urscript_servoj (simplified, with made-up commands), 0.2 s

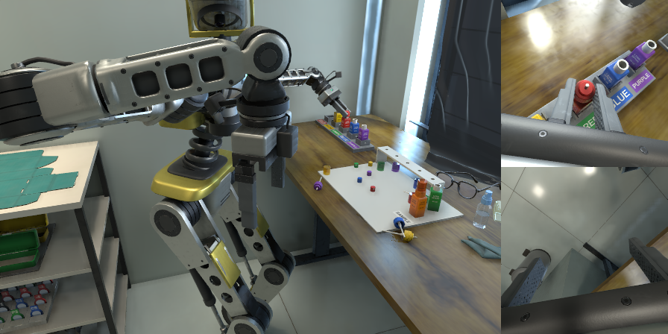R joints 33 102 -15 128 -71 98 -146, 282 -370 287, 0 0 -100, 0 100 0, 110. L joints 132 130 -120 69 -68 66 -75, 243 671 97, 75 -14 -65, -18 -98 0, 24. Torso joints 387. Base. Camera 451 -810 569, -36 82 -44, 92 38 -3
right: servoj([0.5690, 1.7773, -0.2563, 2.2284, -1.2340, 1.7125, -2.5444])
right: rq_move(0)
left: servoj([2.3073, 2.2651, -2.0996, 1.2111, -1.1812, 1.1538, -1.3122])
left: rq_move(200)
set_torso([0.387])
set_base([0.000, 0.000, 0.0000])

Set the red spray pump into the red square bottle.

left: servoj([2.3086, 2.2654, -2.1017, 1.2105, -1.1819, 1.1529, -1.3132])
left: rq_move(168)
set_base([0.000, 0.000, -0.0003])
